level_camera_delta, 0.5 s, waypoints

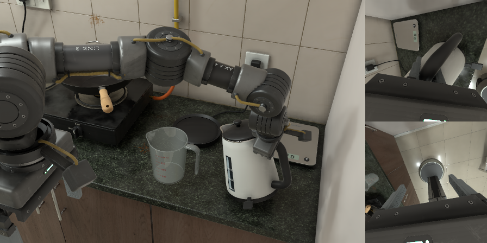R -177 422 333, 0 100 0, -33 0 -94, 110. L 250 699 805, 26 84 47, -48 54 -69, 25. Camera 893, 0 60 80, 100 0 0

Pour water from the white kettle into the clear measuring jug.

R498500500500500500500 L493485504502498503475
